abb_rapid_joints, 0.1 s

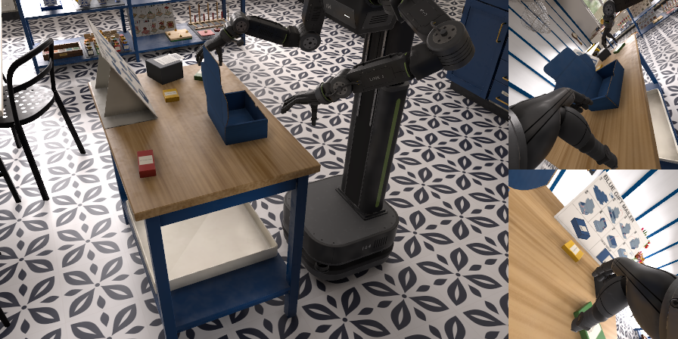R joints -7 13 17 114 10 -64 -5, 462 -375 880, 13 -16 -98, 98 -13 16, 75, tips 13 -4 105, 18 83 105, 4 83 105, -11 84 102, -23 82 89. L joints 55 82 -96 127 60 -12 -3, 368 210 917, 15 -18 -97, -56 80 -23, 81, tips 13 10 103, 18 -89 104, 3 -89 105, -11 -90 102, -24 -88 86. Torso joints 801. Base. Camera 1031 1338 1651, -33 -74 -59, -91 41 0
T_ROB_R: MoveAbsJ [-6.5,12.7,17.2,114.0,10.1,-64.2,-4.9], vmax, fine, tool0;
T_ROB_R: g_MoveTo 74.8;
T_ROB_R: Set_thumb [12.7,-4.4,104.7];
T_ROB_R: Set_index [18.1,82.9,105.2];
T_ROB_R: Set_middle [3.7,83.1,105.2];
T_ROB_R: Set_ring [-11.0,83.6,102.2];
T_ROB_R: Set_little [-22.9,81.9,88.9];
T_ROB_L: MoveAbsJ [54.6,81.9,-95.5,127.0,60.0,-11.7,-2.8], vmax, fine, tool0;
T_ROB_L: g_MoveTo 80.6;
T_ROB_L: Set_thumb [13.0,10.4,103.2];
T_ROB_L: Set_index [17.6,-89.2,104.2];
T_ROB_L: Set_middle [3.1,-89.3,105.3];
T_ROB_L: Set_ring [-10.8,-90.1,102.5];
T_ROB_L: Set_little [-23.8,-87.9,85.7];
Set_torso [801.4];
Set_base [0.0,0.0,0.0];

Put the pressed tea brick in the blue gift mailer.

T_ROB_R: MoveAbsJ [-3.9,13.2,20.0,110.0,6.7,-67.0,3.4], vmax, fine, tool0;
T_ROB_R: Set_thumb [12.7,-4.3,104.7];
T_ROB_R: Set_index [18.1,83.0,105.2];
T_ROB_R: Set_middle [3.7,83.3,105.2];
T_ROB_R: Set_ring [-10.9,83.8,102.2];
T_ROB_R: Set_little [-23.0,82.6,88.6];
T_ROB_L: MoveAbsJ [54.7,82.0,-95.5,127.1,60.2,-11.8,-2.9], vmax, fine, tool0;
T_ROB_L: Set_thumb [13.0,10.2,103.5];
T_ROB_L: Set_index [17.5,-89.4,104.3];
T_ROB_L: Set_middle [3.1,-89.4,105.3];
T_ROB_L: Set_ring [-10.7,-90.1,102.5];
T_ROB_L: Set_little [-23.6,-87.7,86.1];
Set_base [0.0,-0.2,0.0];
